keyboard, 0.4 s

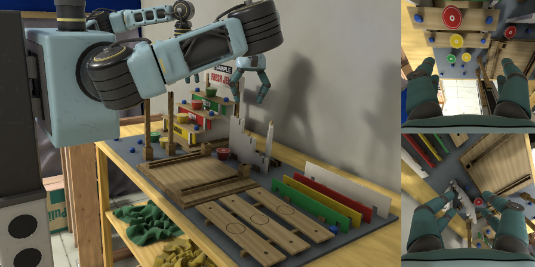R 144 223 1023, -1 100 -1, -100 -1 3, 47, tips 19 -31 131, 19 32 131, -19 32 131, -19 -32 131. L -58 208 1267, 0 100 0, 55 0 -84, 112, tips 19 66 131, 19 -66 131, -19 -66 131, -19 66 131. Base. Camera 477, 1 31 95, 100 -3 0

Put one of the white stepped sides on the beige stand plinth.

R> d13 f38 w62 q23 x7 thumb 0 2 0 index 0 -1 0 middle 0 -1 0 ring 0 1 0
